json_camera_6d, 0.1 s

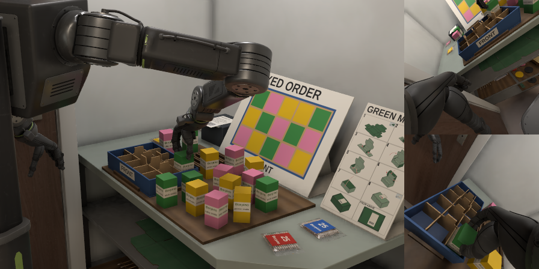R -52 52 1610, -1 95 32, -56 -28 78, 37, tips 13 14 104, 19 63 106, 6 64 105, -8 35 49, -18 34 45. L -435 100 1614, -5 96 26, -67 16 -72, 81, tips 13 10 103, 18 -89 104, 3 -90 105, -11 -90 102, -24 -88 86. Base. Camera 678, 0 -94 -33
{"right": {"position": [-0.052, 0.052, 1.610], "rotation": [-0.831, 0.173, -0.529, -0.557, -0.275, 0.784], "gripper": 0.037, "thumb": [0.013, 0.014, 0.104], "index": [0.019, 0.063, 0.106], "middle": [0.006, 0.064, 0.105], "ring": [-0.008, 0.035, 0.049], "little": [-0.018, 0.034, 0.045]}, "left": {"position": [-0.435, 0.100, 1.614], "rotation": [0.736, 0.213, -0.642, -0.675, 0.163, -0.720], "gripper": 0.081, "thumb": [0.013, 0.010, 0.103], "index": [0.018, -0.089, 0.104], "middle": [0.003, -0.090, 0.105], "ring": [-0.011, -0.090, 0.102], "little": [-0.024, -0.088, 0.086]}, "base": [0.000, 0.000, 0.000]}

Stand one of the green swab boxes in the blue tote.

{"right": {"position": [-0.052, 0.060, 1.612], "rotation": [-0.832, 0.175, -0.527, -0.555, -0.275, 0.785], "gripper": 0.022, "thumb": [0.013, 0.019, 0.103], "index": [0.019, 0.060, 0.105], "middle": [0.005, 0.062, 0.104], "ring": [-0.008, 0.035, 0.049], "little": [-0.018, 0.034, 0.045]}, "left": {"position": [-0.436, 0.100, 1.614], "rotation": [0.736, 0.212, -0.643, -0.675, 0.164, -0.719], "gripper": 0.081, "thumb": [0.013, 0.010, 0.103], "index": [0.018, -0.089, 0.104], "middle": [0.003, -0.089, 0.105], "ring": [-0.011, -0.090, 0.102], "little": [-0.024, -0.088, 0.086]}, "base": [0.000, 0.000, 0.000]}
